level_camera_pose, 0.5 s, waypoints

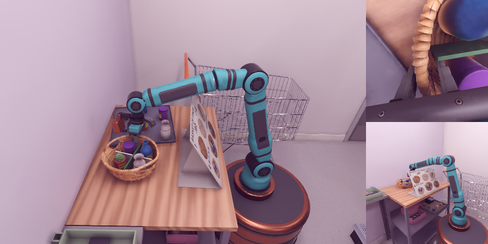R -200 795 930, -2 99 -12, -17 -12 -98, 32. Base. Camera 1692, 2 58 82, 100 -3 0
R450699482498599488483488402032 B500500500

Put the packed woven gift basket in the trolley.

R450699483498599488483488402016
